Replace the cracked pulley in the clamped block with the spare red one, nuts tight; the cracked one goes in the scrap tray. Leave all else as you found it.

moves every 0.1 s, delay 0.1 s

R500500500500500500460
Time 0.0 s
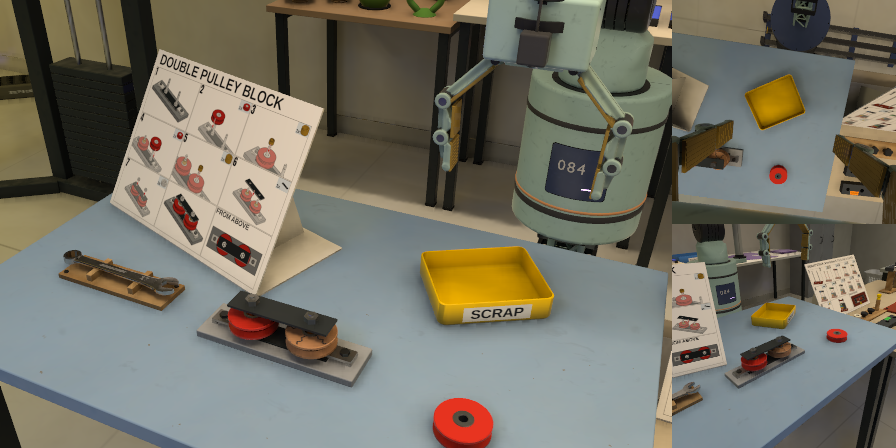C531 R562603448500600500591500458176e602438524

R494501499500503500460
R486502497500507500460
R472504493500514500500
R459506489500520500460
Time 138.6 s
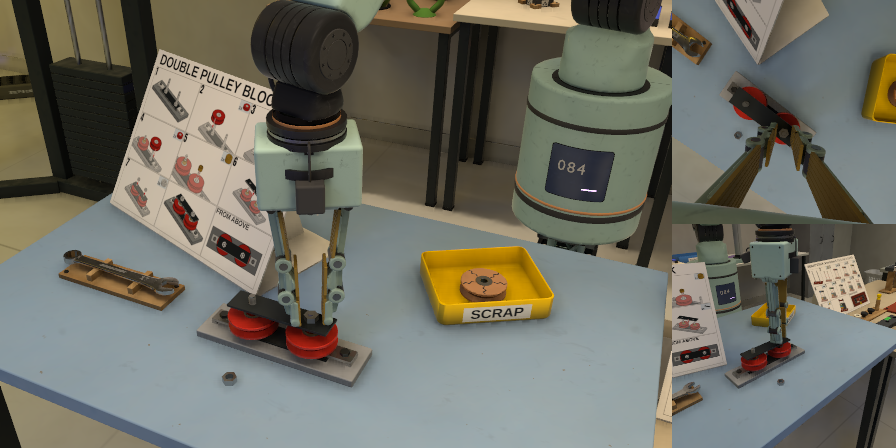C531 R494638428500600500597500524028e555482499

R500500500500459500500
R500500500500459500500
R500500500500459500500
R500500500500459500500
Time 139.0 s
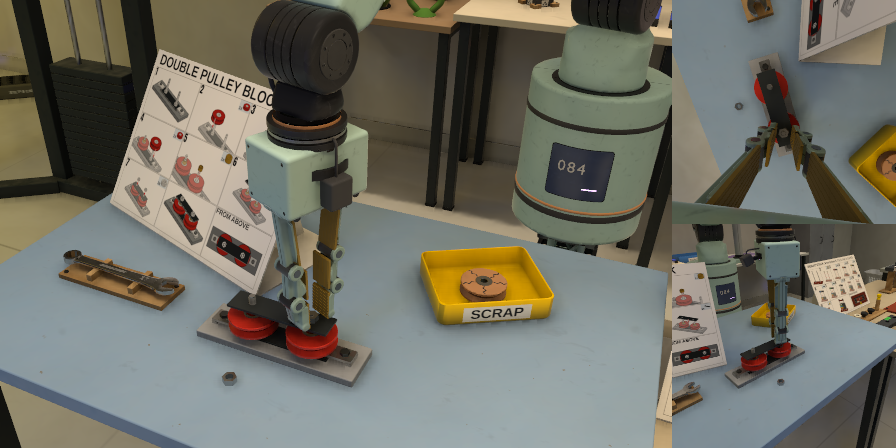C531 R494638428500600500565500576028e555482499

R500500500500459500500
R500500500500459500500
R500500500500466500500
R500500500500482500500
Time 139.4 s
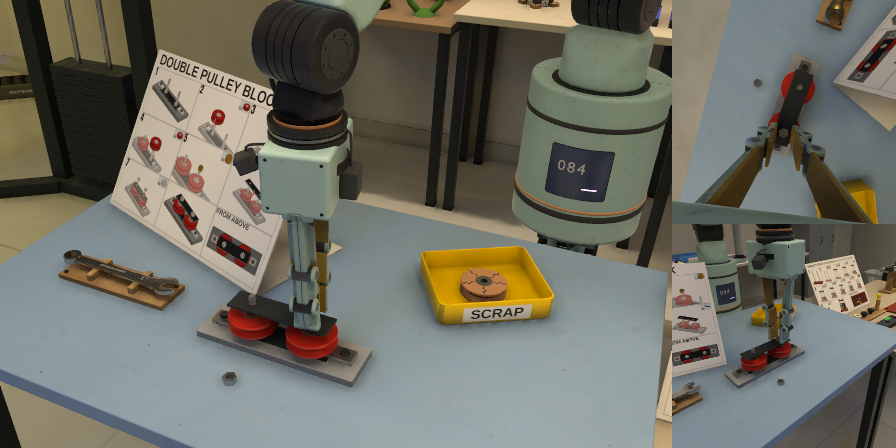C531 R494638428500600500509500600028e555482499

hold
hold
R500500500500500500482
hold
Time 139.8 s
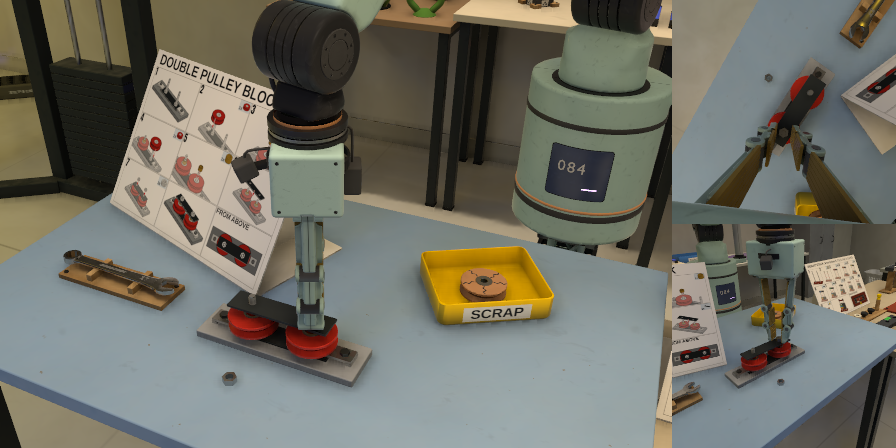C531 R494638428500600500500500600028e555482499

hold
hold
hold
hold
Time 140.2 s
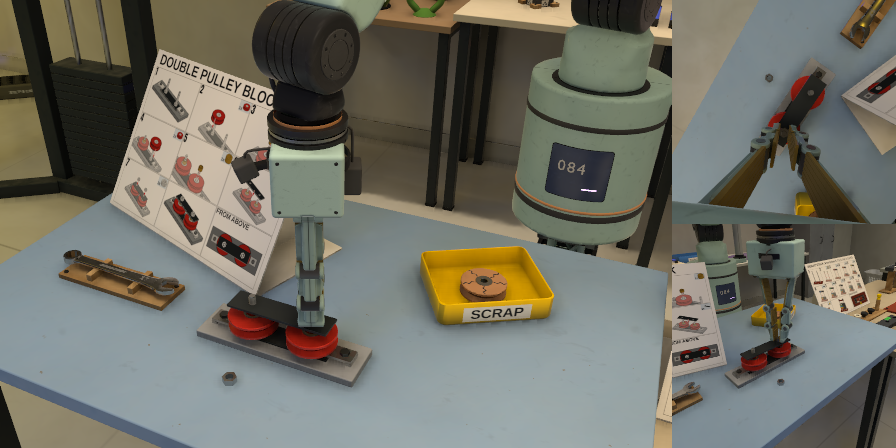C531 R494638428500600500499500600016e555482499

R500500500500507500493
R500500500500523500504
R500500500500536500500
R500500501500540500500
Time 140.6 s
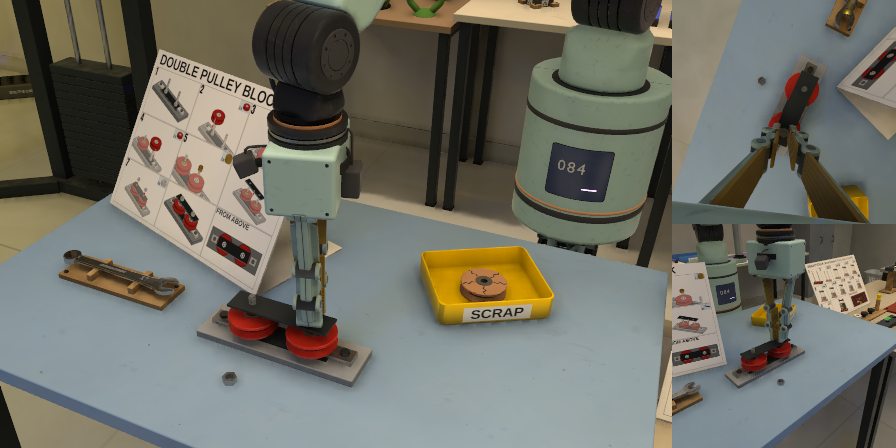C531 R494638428500600500522500598016e555482499

R500500501500541500500
R500500501500541500500
R500500501500541500500
R500500501500541500500
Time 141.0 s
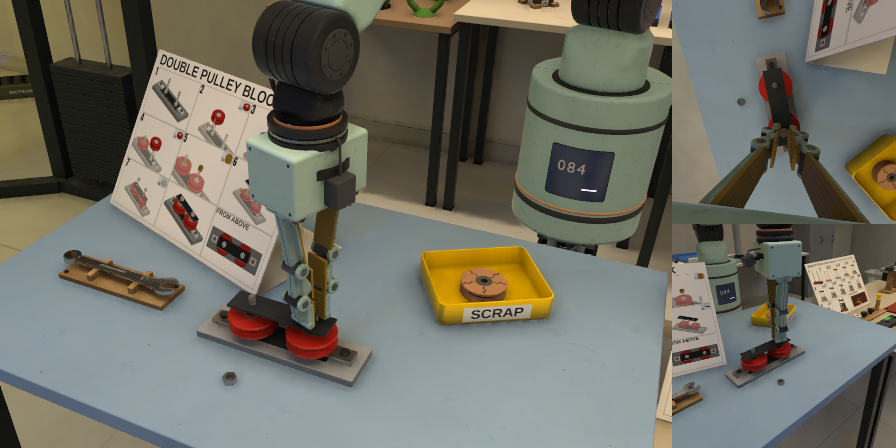C531 R494638428500600500575500566016e555482499

R500500501500541500500
R500500501500541500500
R500500501500541500500
R500500501500541500500
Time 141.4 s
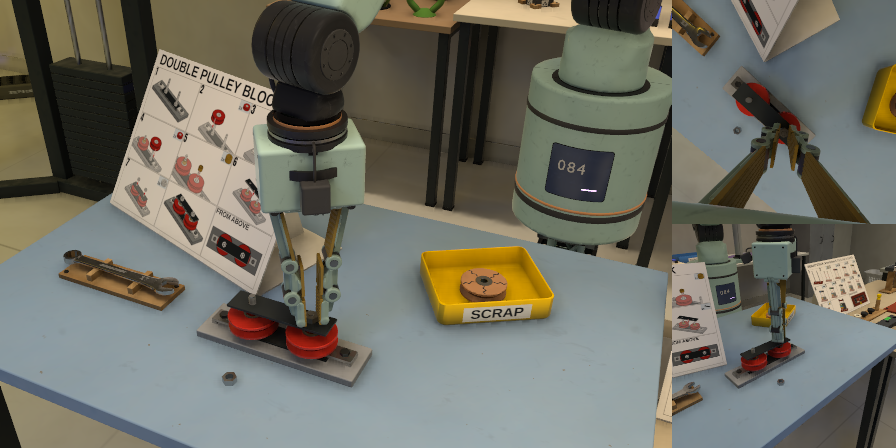C531 R494638427500600500600500502016e555482499

R500500501500541500500
R500500501500541500500
R500500501500540500500
R500500501500541500500
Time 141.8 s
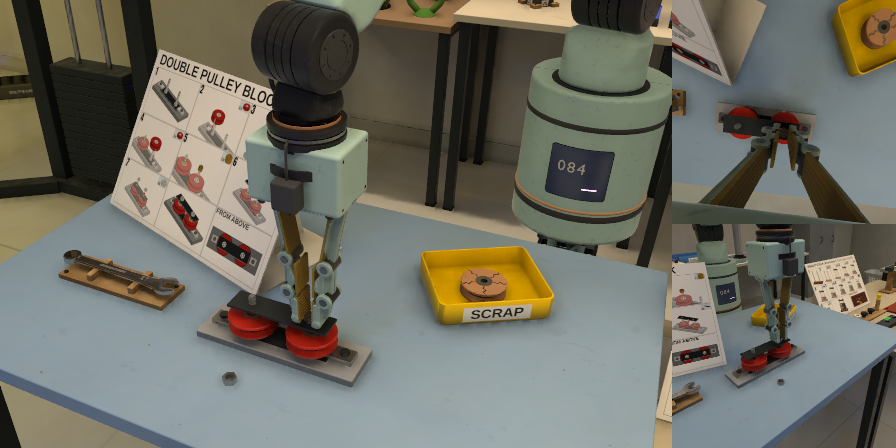C531 R494638428500600500583500444016e555482499

R500500501500541500500
R500500501500541500500
R500500501500541500500
R500500501500541500500
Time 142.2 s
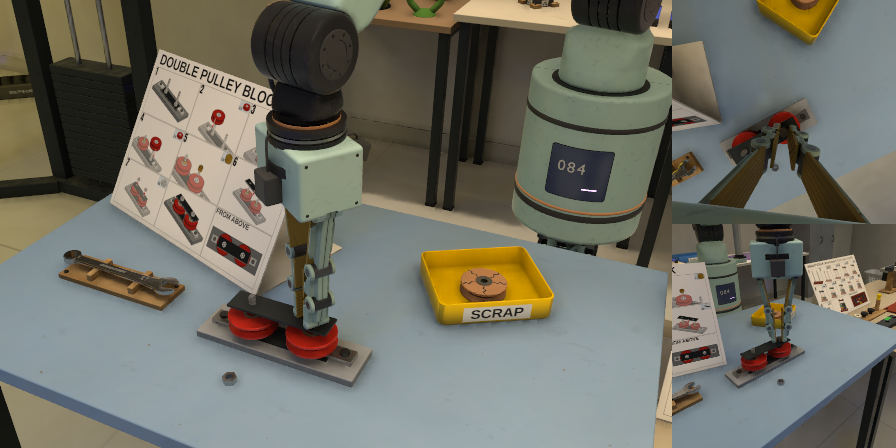C531 R494638428500600500542500409016e555482499

R500500501500541500500
R500500501500541500500
R500500500500541500500
R500500500500541500500
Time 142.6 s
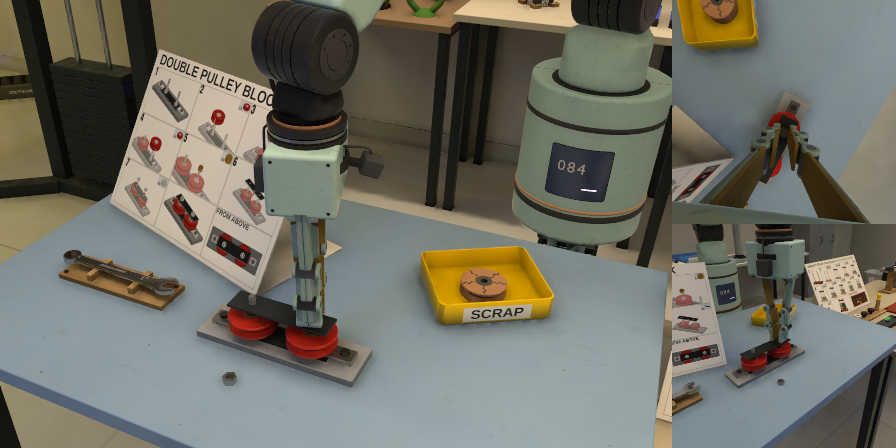C531 R494638428500600500481500402016e555482499

R500500500500541500500
R500500500500541500500
R500500500500540500500
R500500500500540500500
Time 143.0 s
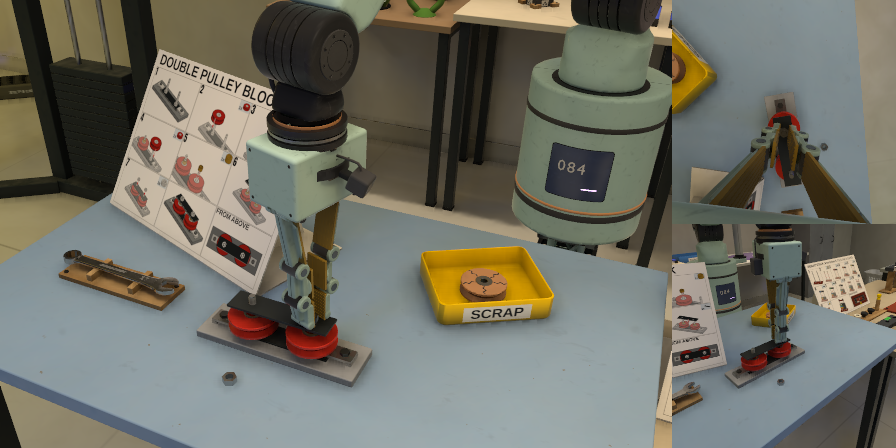C531 R494638428500600500422500437016e555482499

R500500500500541500500
R500500500500542500500
R500500500500541500500
R500500500500541500500
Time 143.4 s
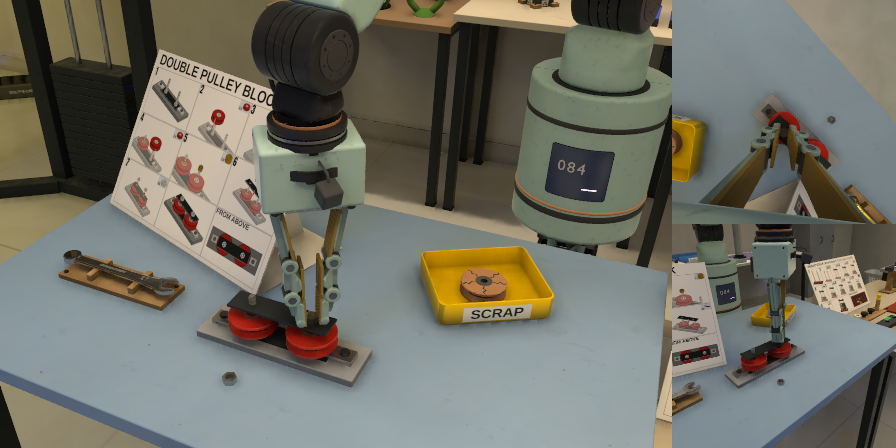C531 R494638428500600500400500495016e555482499

R500500500500541500500
R500500500500541500500
R500500500500529500500
hold
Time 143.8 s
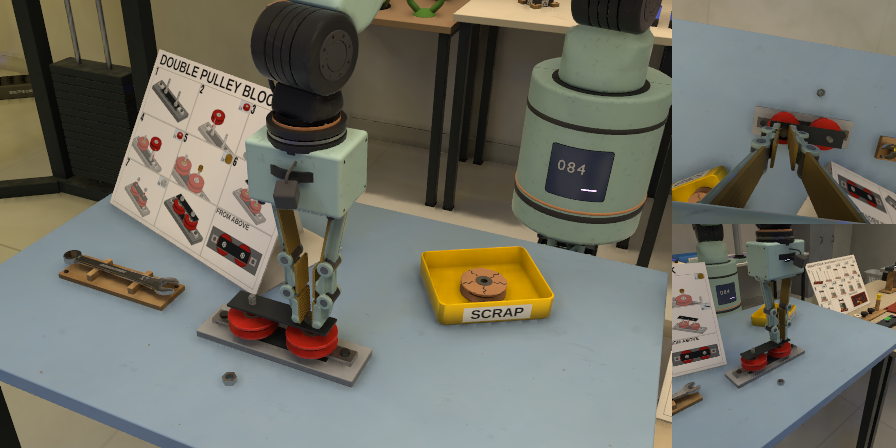C531 R494638428500600500412500548016e555482499

R500500500500502500500
hold
R500500500500500500512
hold
hold
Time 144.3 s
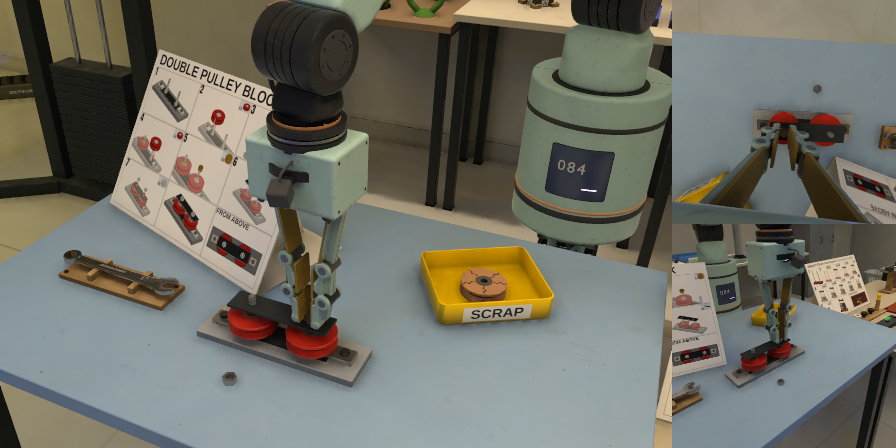C531 R494638428500600500413500550016e555482499

hold
R500500500500499500500
R500500500500488500500
R500500500500472500500
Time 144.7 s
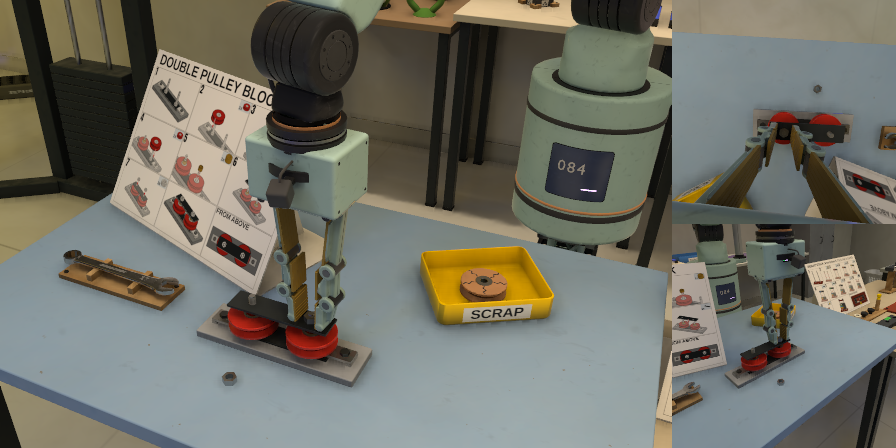C531 R494638428500600500412500548028e555482499

R500500500500462500500
R500500500500460500500
R500500500500460500500
R500500500500460500500
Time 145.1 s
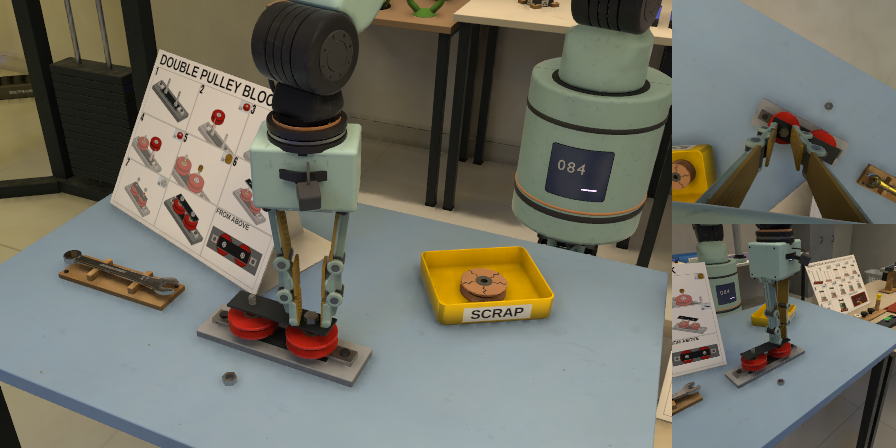C531 R494638428500600500400500494028e555482499

R500500500500460500500
R500500500500460500500
R500500500500460500500
R500500500500460500500
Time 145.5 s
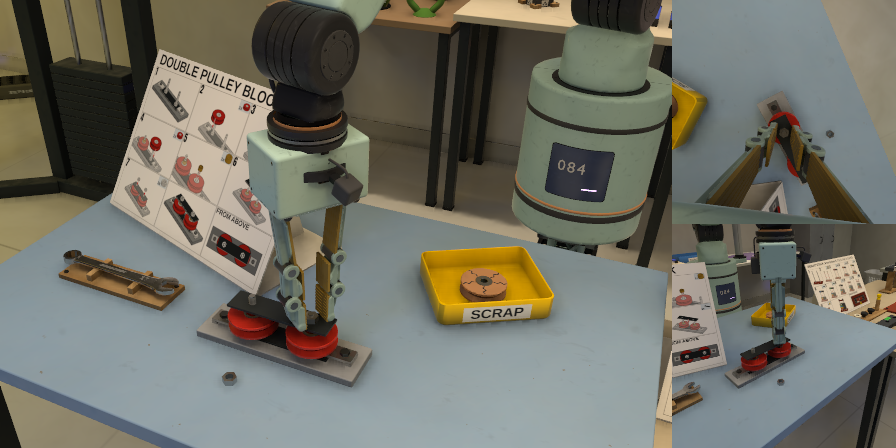C531 R494638428500600500417500444028e555482499

R500500500500460500500
R500500500500460500500
R500500500500460500500
R500500501500460500500
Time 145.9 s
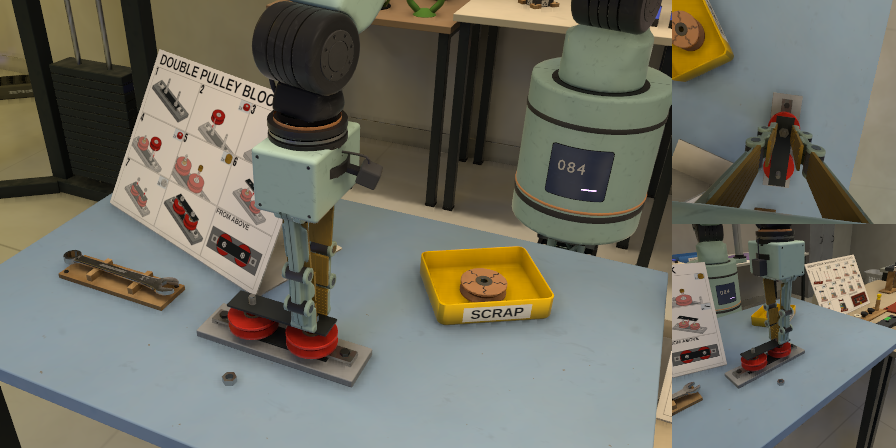C531 R494638428500600500464500407028e555482499

R500500501500460500500
R500500500500460500500
R500500500500461500500
R500500500500461500500
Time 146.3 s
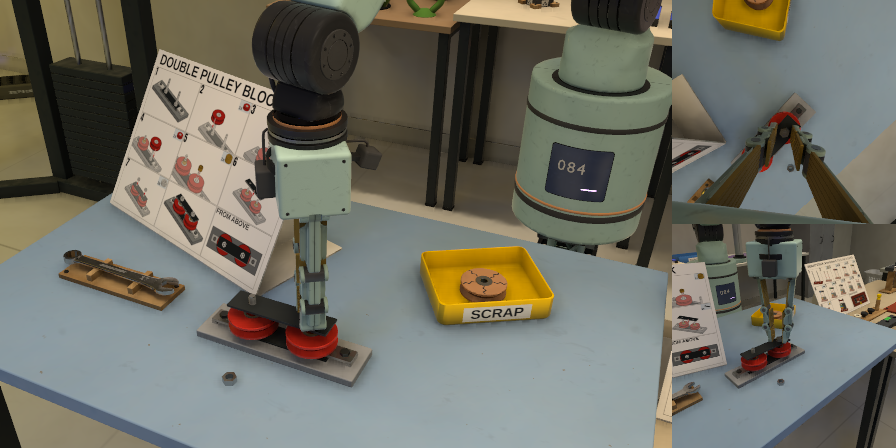C531 R494638428500600500524500403028e555482499

R500500500500460500500
R500500500501460500500
R500500500501463500500
R500500499500477500500
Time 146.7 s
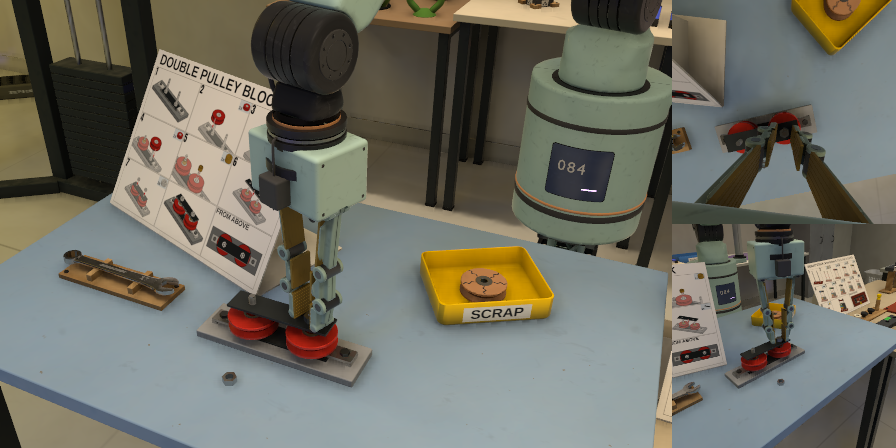C531 R494638428500600500579500439028e555482499

hold
R500500500500499500500
R500500500500500500472
hold
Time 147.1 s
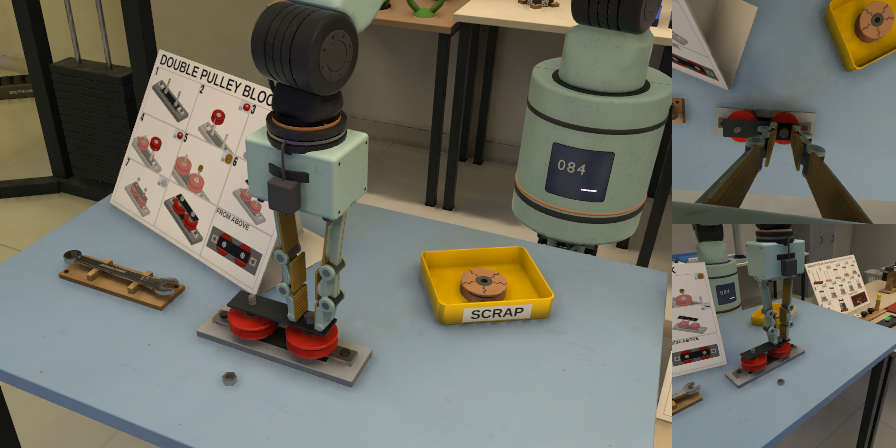C531 R494638428500600500587500451028e555482499

hold
hold
hold
hold
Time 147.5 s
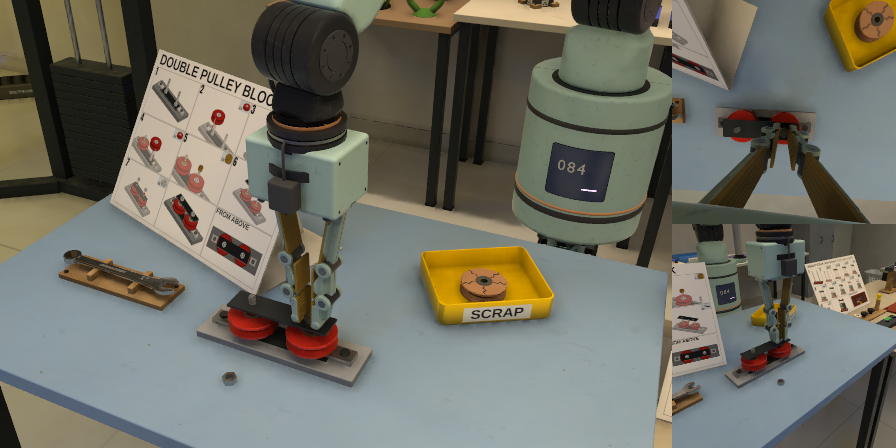C531 R494638428500600500587500451016e555482499

R500500500500503500500
R500500500500517500500
R500500500500532500500
R500500500500540500500
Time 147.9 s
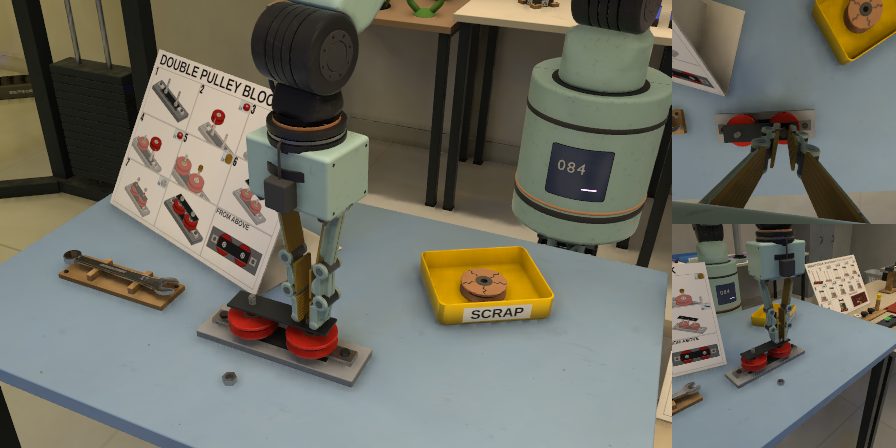C531 R494638428500600500572500431016e555482499

R500500500500541500500
R500500500500540500500
R500500500500540500500
R500500500500540500500
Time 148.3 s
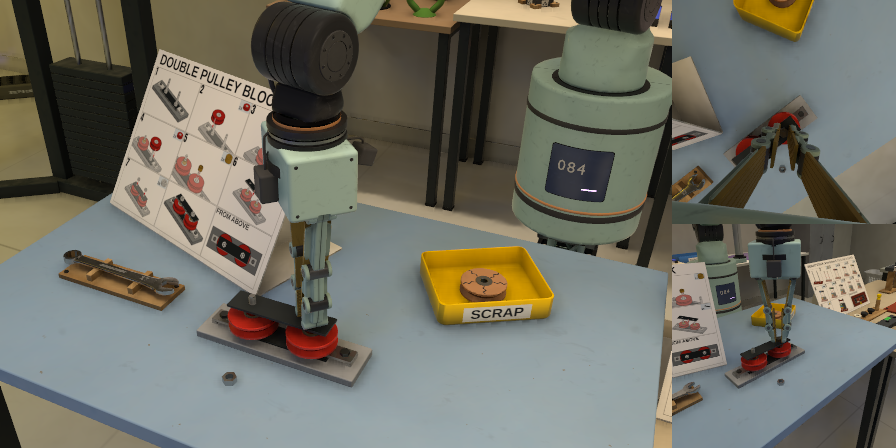C531 R494638428500600500519500402016e555482499

R500500501500540500500
R500500501500540500500
R500500500500540500500
R500500500500540500500
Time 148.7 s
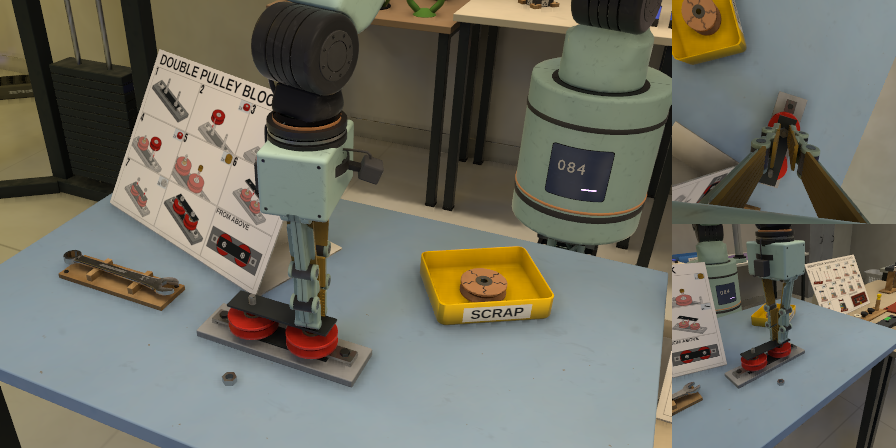C531 R494638428500600500466500406016e555482499

R500500500500541500500
R500500501500541500500
R500500501500538500500
R500500501500532500500
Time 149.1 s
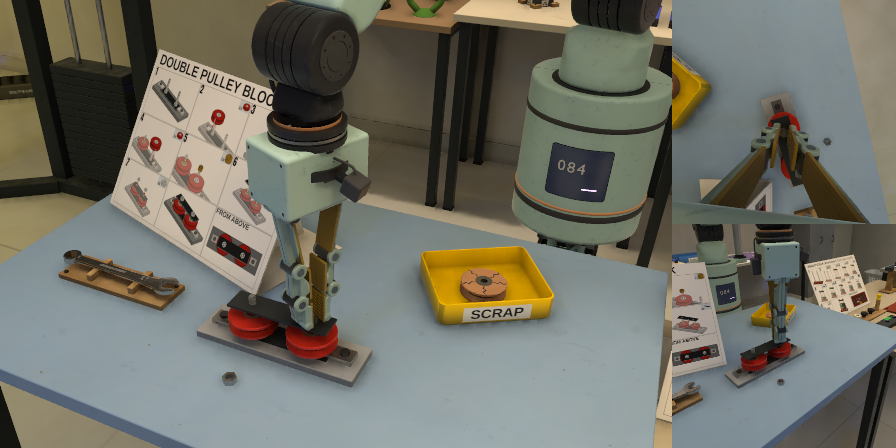C531 R494638428500600500415500448016e555482499

R500500501500528500500
R500500501500526500500
R500500501500526500500
R500500500500527500500
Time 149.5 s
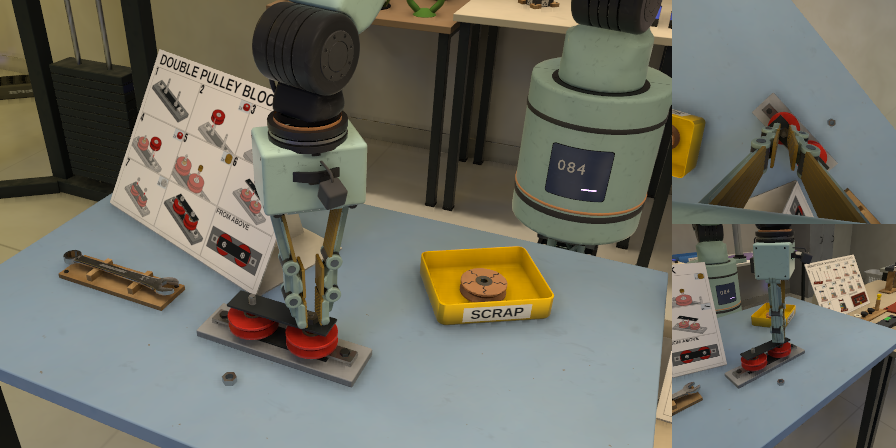C531 R494638428500600500401500483016e555482499

R500500500500525500500
R500500500500516499500
hold
R500500500500503500500
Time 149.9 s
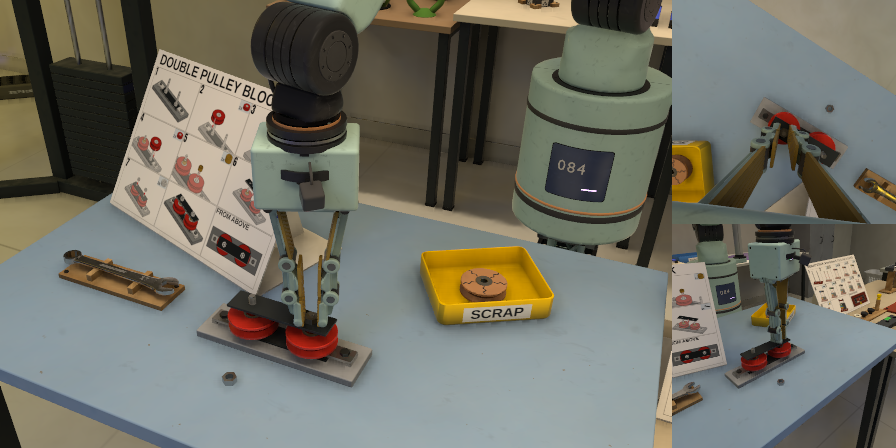C531 R494638428500600500400500504017e555482499

hold
hold
R500500500500502500511
hold
hold
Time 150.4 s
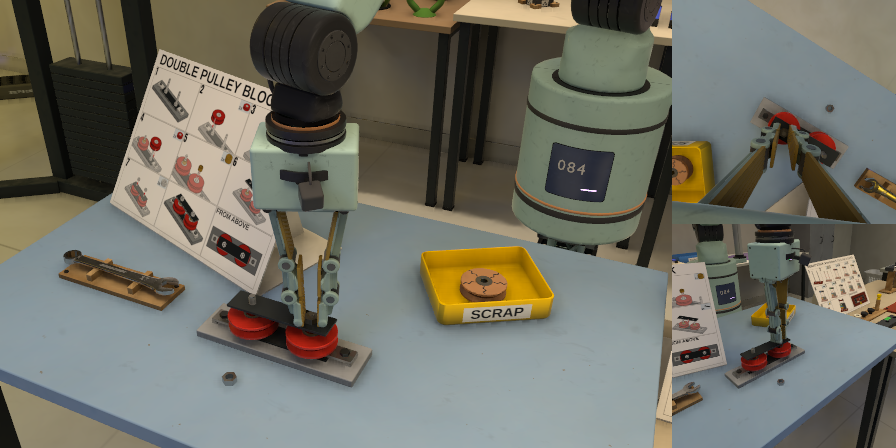C531 R494638428500600500400500505017e555482499

hold
hold
hold
hold
hold
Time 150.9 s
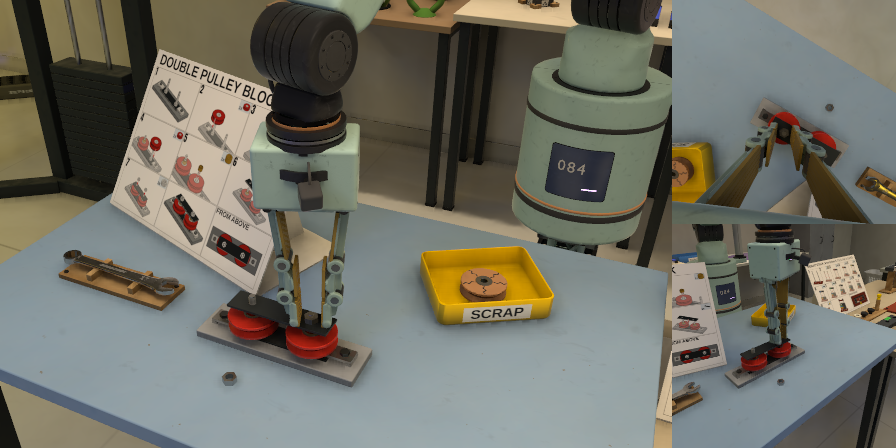C531 R494638428500600500400500506028e555482499

R500491500
R499483500500499500503
R495479498500490500500
R490485495500480500500
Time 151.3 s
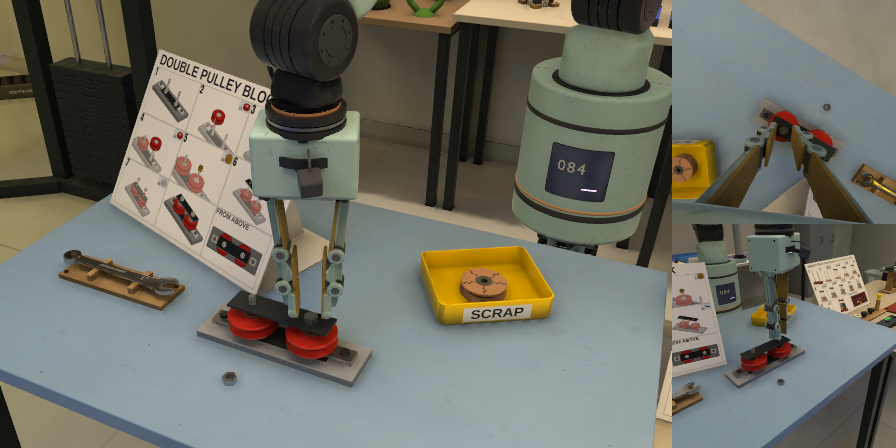C531 R493633428500600500400500504031e556480500

R486492493501471500500
R483497492501466500500
R482501491500464500500
R481502492500463500500
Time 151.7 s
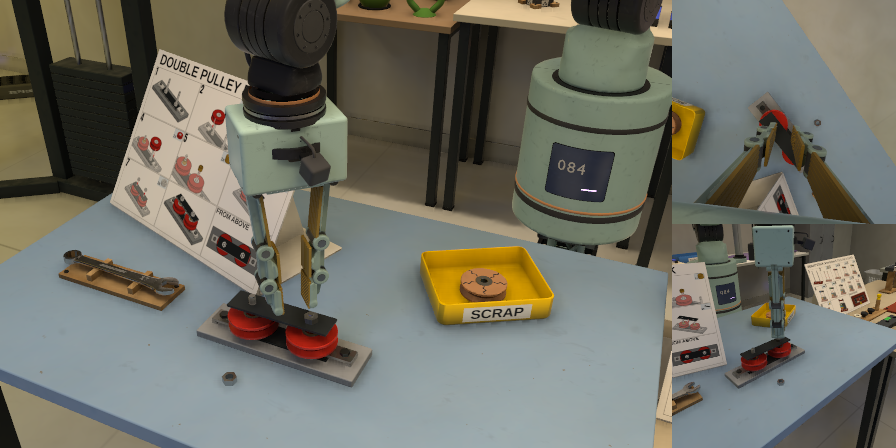C531 R487630424500600501408501460031e554482499

R482500492499463500500
R481501491499463501500
R481500492499464501500
R482501491499463501500
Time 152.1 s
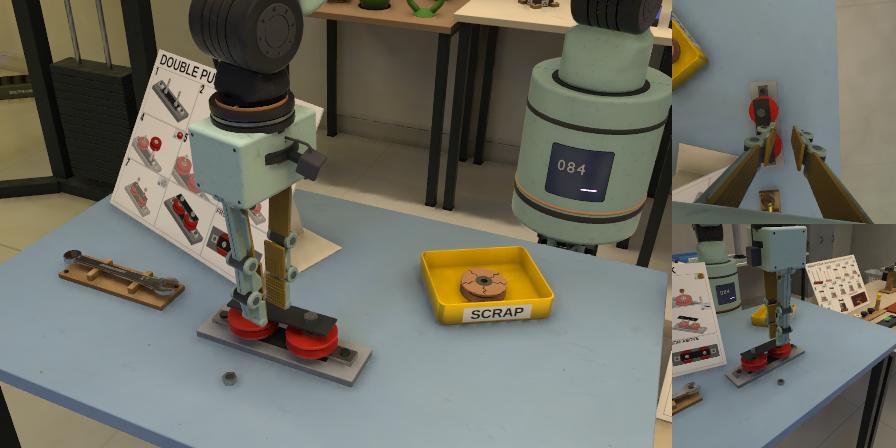C531 R479630421500600500444501417031e549489498

R483503492500463500500
R485503493500464501500
R486506493499464501500
R489507494499464501500
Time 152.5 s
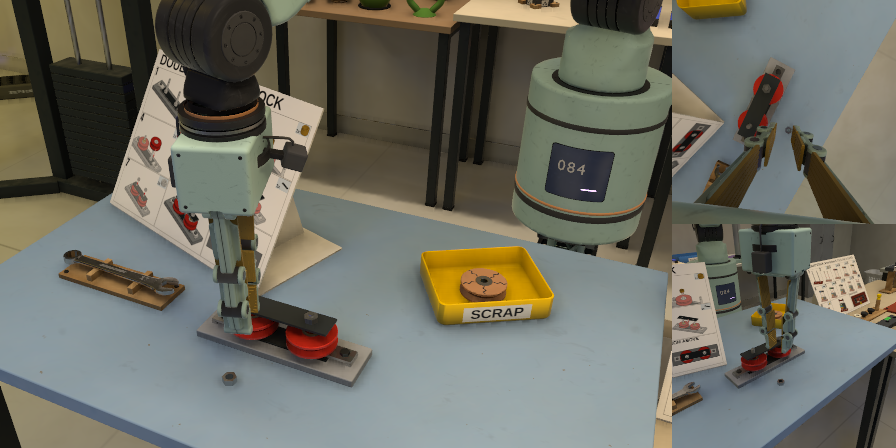C531 R471632417501600501503501400031e544498495

R490510495499463501500
R492513496499463500500
R494513498500464500500
R496516498500464501500
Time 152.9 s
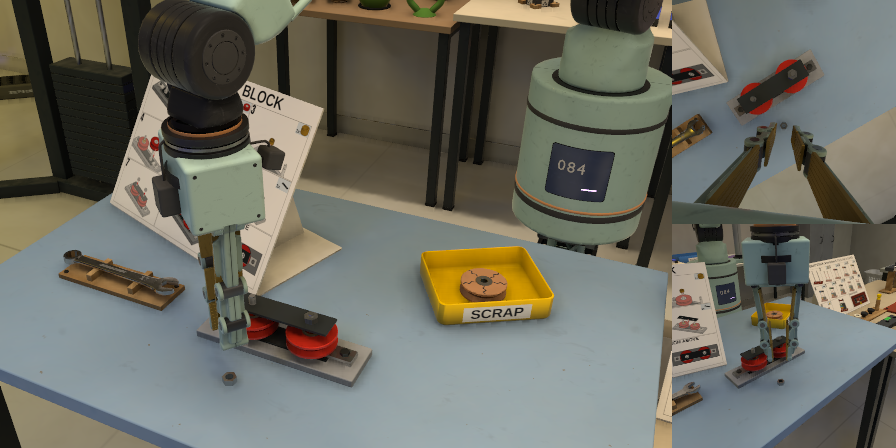C531 R468636416501600501555500416031e541504493

R498517498499465501500
R500517500499468501500
R500515501499480500500
R500511500500492500500
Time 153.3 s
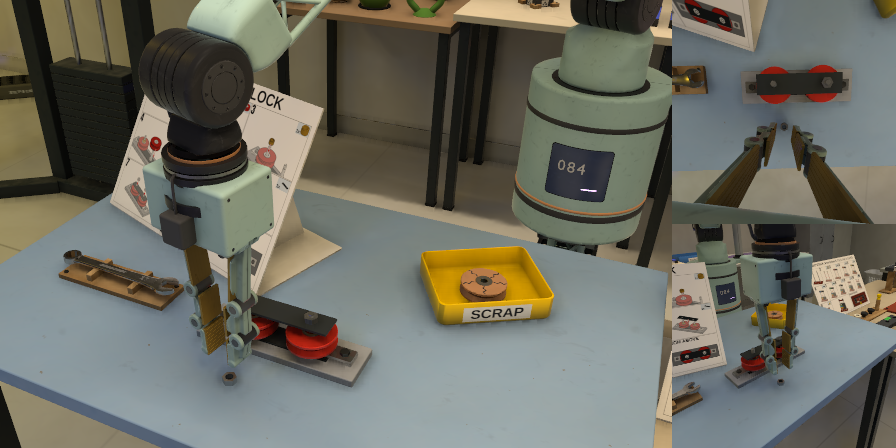C531 R468644415500600500586500448031e540507492

R499506500
hold
hold
hold
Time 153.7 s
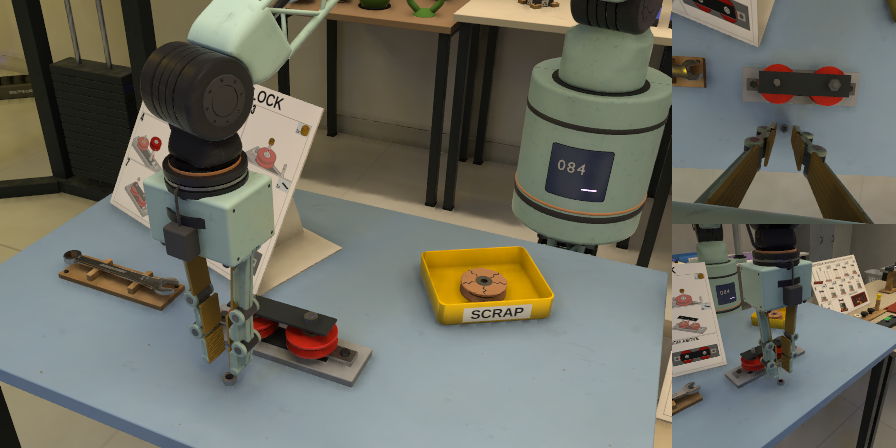C531 R467645415500600500586500450031e540508492

R501509500
R501517499
R500521499
R500517500
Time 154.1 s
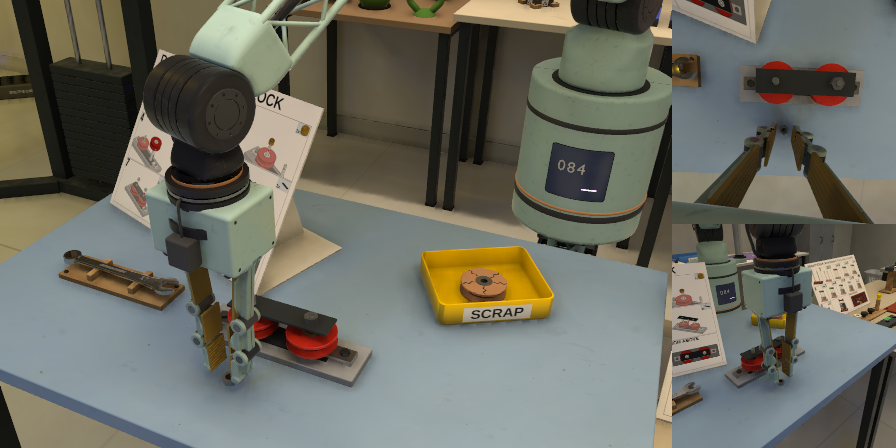C531 R468651415500600501586500449031e539511491

R500509501
R500503500
R500499500
R500500500500500500480
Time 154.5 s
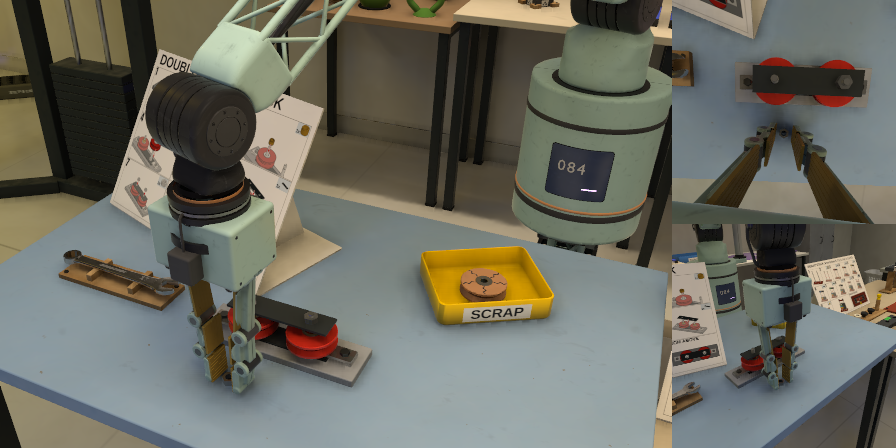C531 R467653415500600500586500449031e539512490

hold
hold
hold
hold
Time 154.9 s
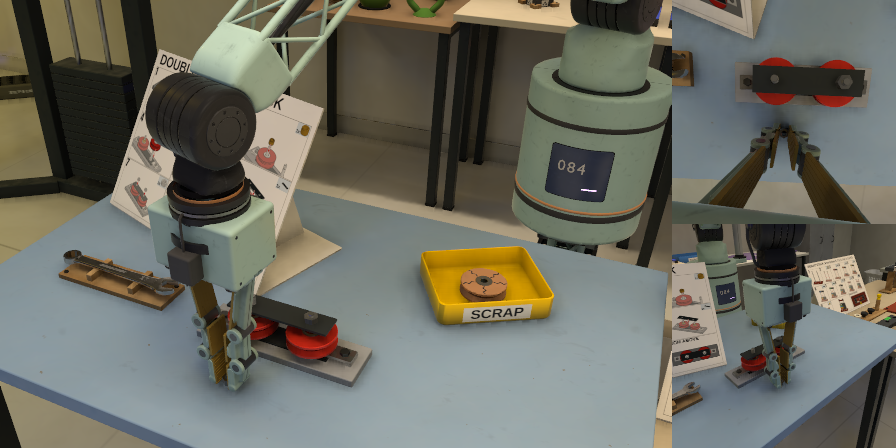C531 R468653415500600500586500449017e539513490

hold
R500500500499500500493
hold
R500500500500500500504
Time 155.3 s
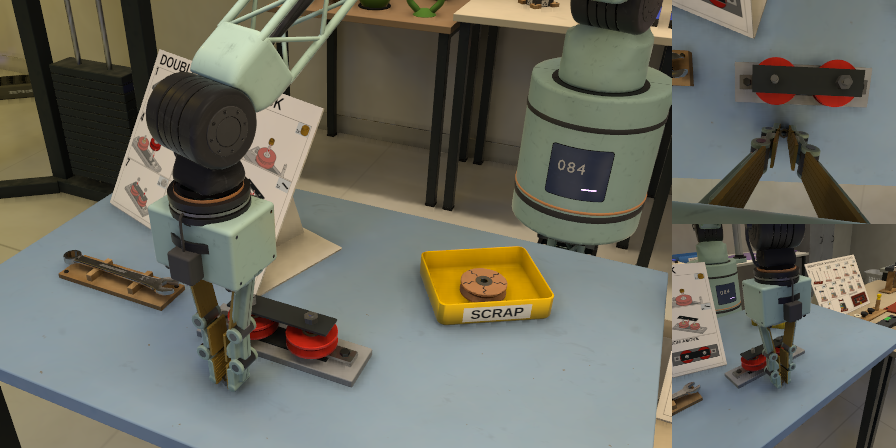C531 R467653415500600500586500449016e539512491

hold
hold
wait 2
R500493500
R500485500500498500500
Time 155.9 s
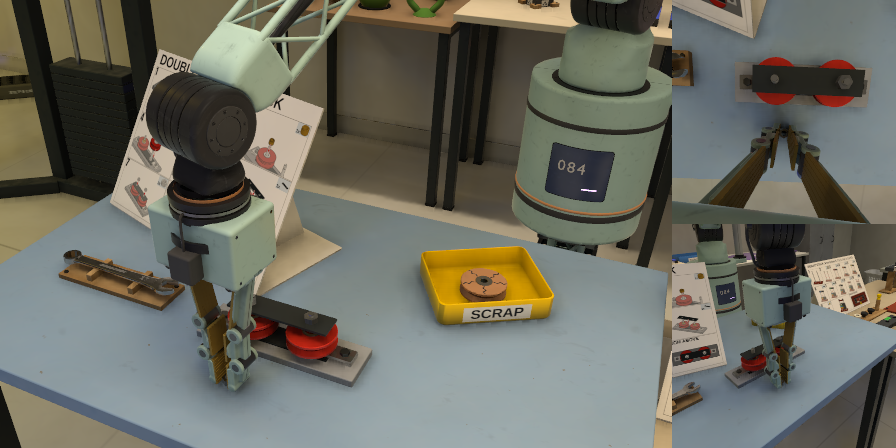C531 R468653415500600500586500449016e539512491

R500480500500487500500
R500482500500475500500
R500481500501466500500
R500478500501462500500
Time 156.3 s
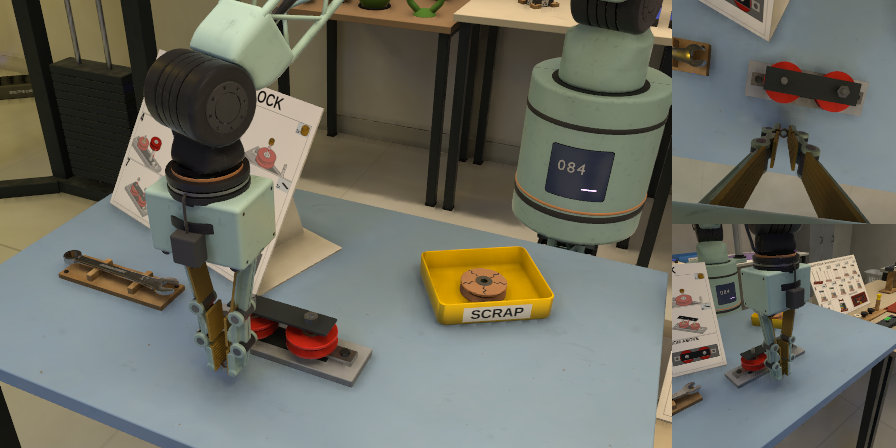C531 R467645415500600500596500473016e540507492

R501479501500461500500
R501481502500461499500
R501482504500461499500
R501484506501461500500
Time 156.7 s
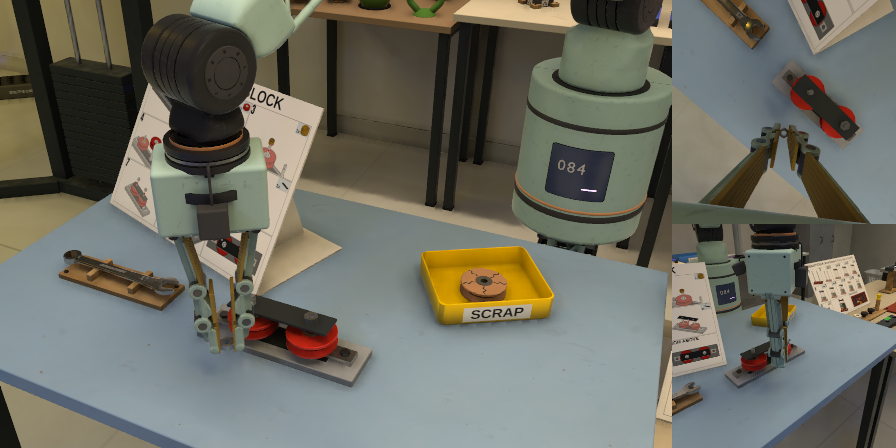C531 R468637415500600500597500525016e542503493

R502488509500461500500
R503490511500461500500
R503491513500461499500
R504494516501461499500
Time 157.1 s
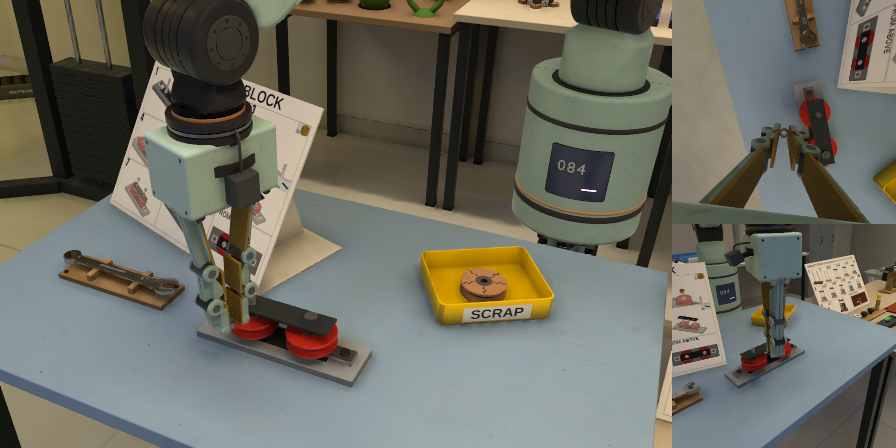C531 R469632419500600499566501575016e543497497

R504498518501460500500
R505498520500460500500
R506499521501461500500
R506500521501461499500
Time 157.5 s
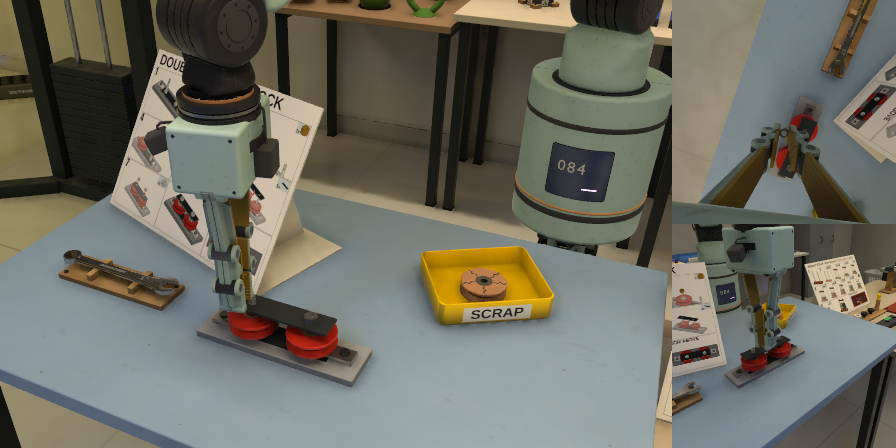C531 R470630427500600499512501599016e544490501

R506501521501461499500
R505504520501463499500
R503508514501475500500
R501512506501488500500
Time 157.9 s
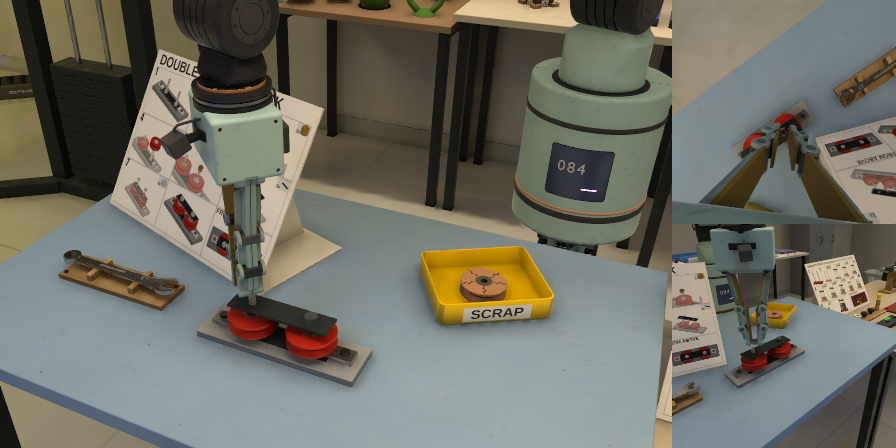C531 R473631436500600500456500590016e545484506

R501509501
R501502500500499500500
R500499500
hold
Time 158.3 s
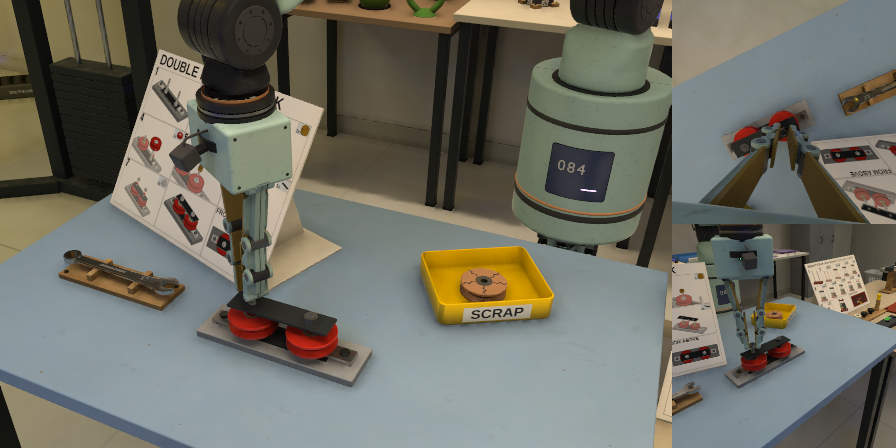C531 R473634437500600500446500584016e545485506

hold
hold
R500503500
R500507500
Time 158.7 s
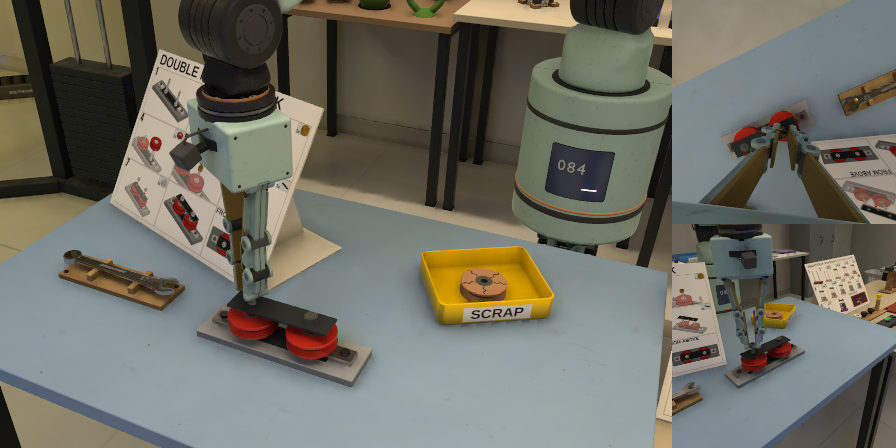C531 R473634437500600500446500584016e544485506

R500509500
R500508500
hold
hold
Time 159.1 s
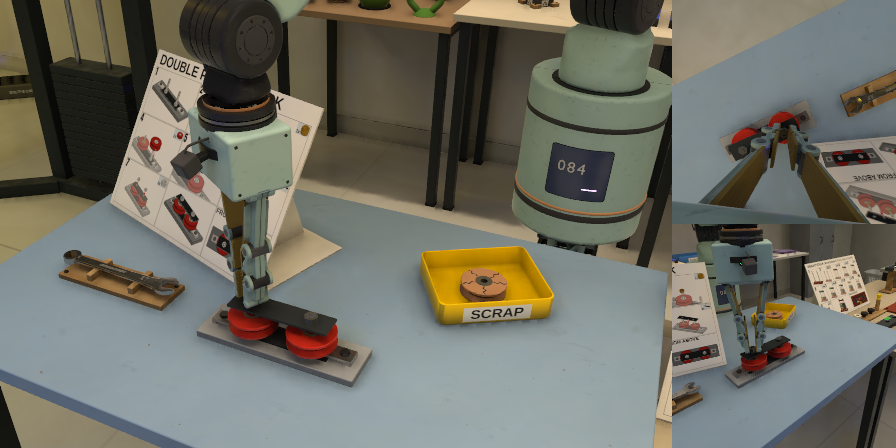C531 R473637437500600500446500584016e544486505

R500502500500517500500
R500502500500534500500
R500502500500540500500
R500502500500540500500
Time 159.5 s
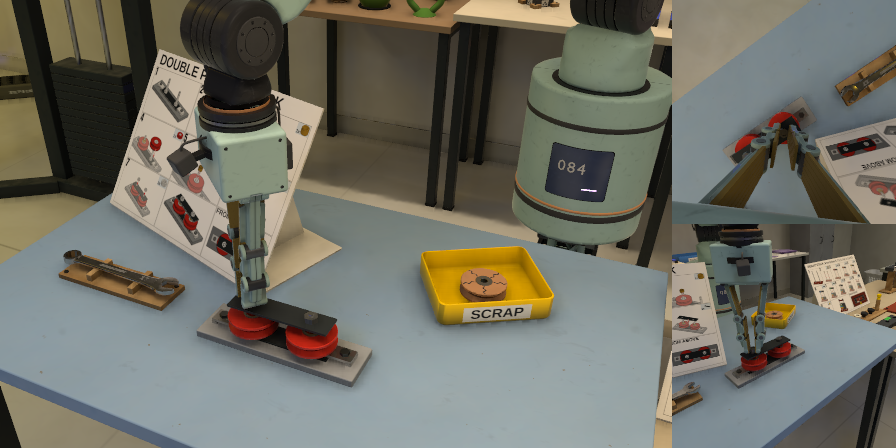C531 R473637437500600500475500597016e544487505

R500502500500541500500
R500502500500541500500
R500502500500541500500
R500502500500541500500
